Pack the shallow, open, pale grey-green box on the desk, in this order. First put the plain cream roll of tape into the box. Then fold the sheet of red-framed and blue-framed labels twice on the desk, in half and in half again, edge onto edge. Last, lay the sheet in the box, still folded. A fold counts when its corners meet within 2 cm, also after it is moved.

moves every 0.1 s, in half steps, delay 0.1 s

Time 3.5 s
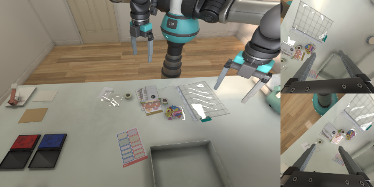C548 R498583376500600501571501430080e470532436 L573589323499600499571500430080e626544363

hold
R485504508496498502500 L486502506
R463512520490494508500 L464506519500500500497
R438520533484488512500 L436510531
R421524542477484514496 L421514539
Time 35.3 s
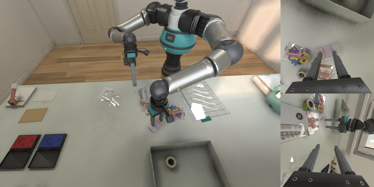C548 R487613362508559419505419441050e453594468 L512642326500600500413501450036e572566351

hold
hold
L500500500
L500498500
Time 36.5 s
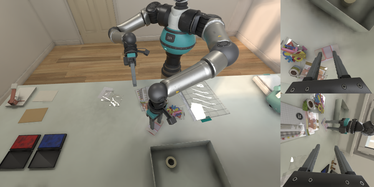C548 R487613362508559420505419441050e453594468 L511643323500600500424500435036e570567351

L500498500e499490501
L500474500500500500514
L492454503
L488446508500494500538
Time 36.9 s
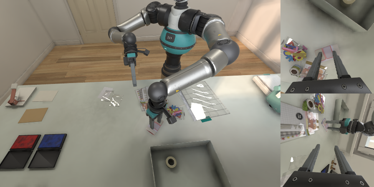C548 R487613362508559420505419441050e453594468 L511640323500600500424500435040e570565351

L489460506500466500500
L496486502500434500500
L500500500499410499500e496492502
L500500500499398499500
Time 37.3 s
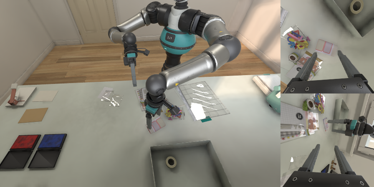C548 R487613362508559420505419441050e453594468 L509634324500600500450500413074e570562351

L500498500500392500500
L500500500500394500500e497488503
L500502500500402500500
L500500500499416499500
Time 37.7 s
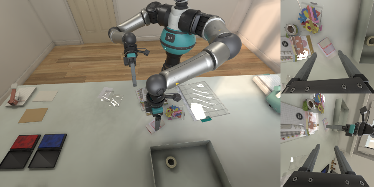C548 R487613362508559420505419441050e453594468 L509634324500600500527500404074e569560352

L501500499500436500500
L500500500500458500500
L500500500500480500500
L500500500500494500500
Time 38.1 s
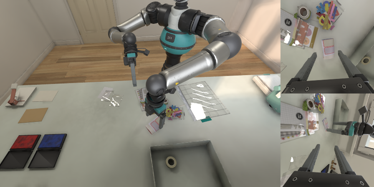C548 R487613362508559420505419441050e453594468 L509634324500600500564500423074e569559352

hold
hold
L500500500500540500460
L500500500500578500460e500502500
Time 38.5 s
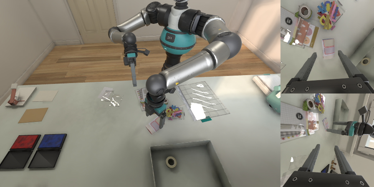C548 R487613362508559420505419441050e453594468 L509634324500600500562500421074e569559352

L500500500500598500460
L500500500500606500464
L500500500501608501500e501506499
L500500500501608501500
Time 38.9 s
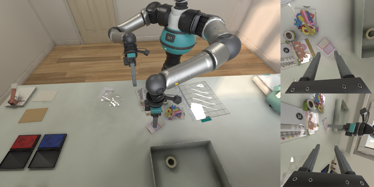C548 R487613362508559420505419441050e453594468 L509634324500600500492500400042e570561352

L500500500500608500500
L503504500500602500500e501504499
L510518492500562500500
L516534485500522500500
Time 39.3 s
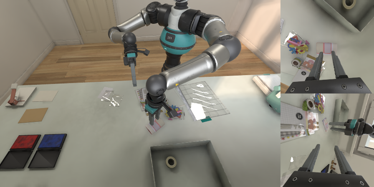C548 R487613362508559419505419441050e453594468 L510634324500600500426500433029e570562351

L515538487
L505530494
L501526499
L500526500
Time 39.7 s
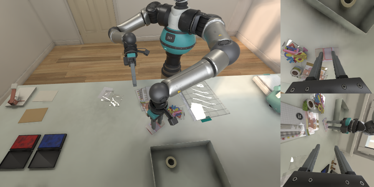C548 R487613362508559420505419441050e453594468 L512642322500600500423500436029e571566351

L500526500
L500526500
L501524499
hold
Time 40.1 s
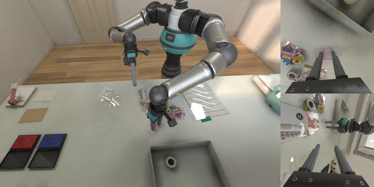C548 R487613362508559419505419442050e453594468 L512645322500600500423500436029e570568351

hold
L503518500
L503506500
L503492500500500500504
L501480501
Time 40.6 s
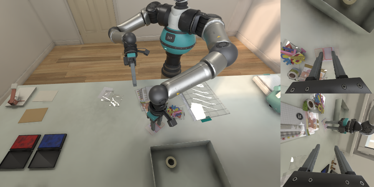C548 R487613362508559419505419441050e453594468 L512644322500600500423500436029e570568351

L499470504501500499513
L496458507
L492456509500492500533e500474503
L495472506499458501500e500474503
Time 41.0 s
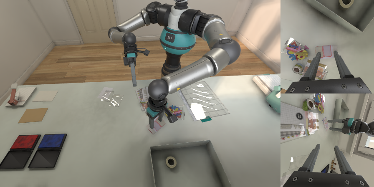C548 R487613362508559420505419441050e453594468 L511637323500600500424501435049e571565351

L497492503500420500500
L500500500500400500500
L500500500500394500500
L500500500500392500500e499492501
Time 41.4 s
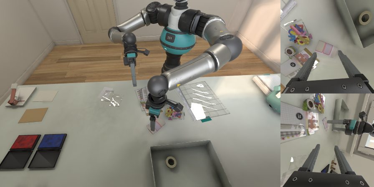C548 R487613362508559420505419441050e453594468 L511634323500600500474500403074e571562351

L500500500499394499500
L500500500499396499500
L500500500500406500500e496492502
L500500500500440500500
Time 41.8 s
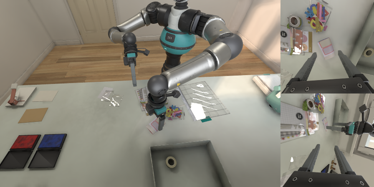C548 R487613362508559419505419441050e453594468 L511634324500600500550500413074e571560351

hold
hold
hold
L501510499492492509500
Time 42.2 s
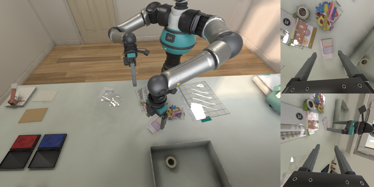C548 R487613362508559420505419441050e453594468 L511634324500600500564500423074e570559352

L501520501483484519497
L503530503484484518500
L500536503489488512500
L499540501495494506500
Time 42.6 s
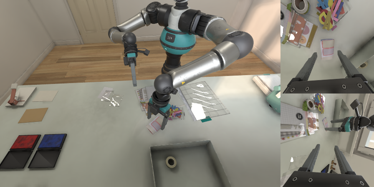C548 R487613362508559419505419441050e453594468 L511639324490599489572500430071e577559351

L499534501
L500520500
hold
hold
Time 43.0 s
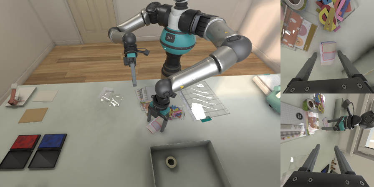C548 R487613362508559420505419441050e453594468 L511645324488599488573500431071e578562350

L500500500500500500490
hold
hold
hold
L500500500500500500490
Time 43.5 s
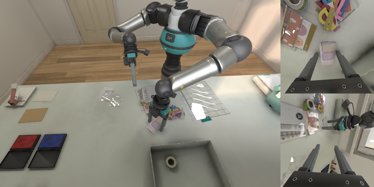C548 R487613362508559420505419441050e453594468 L511645324488599488573500431061e578562350

hold
hold
hold
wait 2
L500496500
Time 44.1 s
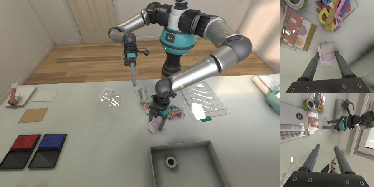C548 R487613362508559420505419441050e453594468 L511645324488599488573500431052e578562350

L500468500
L500436500
L500420500
L500424500
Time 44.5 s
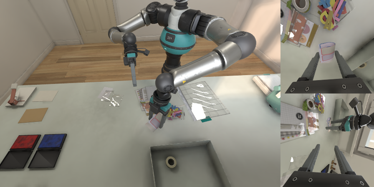C548 R487613362508559420505419441050e453594468 L511638324488598487573500431052e579559350

L500454500
hold
hold
hold
L512488484500494500500
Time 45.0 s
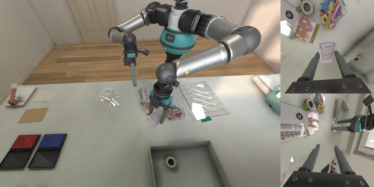C548 R487613362508559420505419441050e453594468 L511628324488599488573500431052e581555351

L528474463500484500500
L544470445500476500500
L553472432500470500500e524492503
L560482428500468500500e520496502
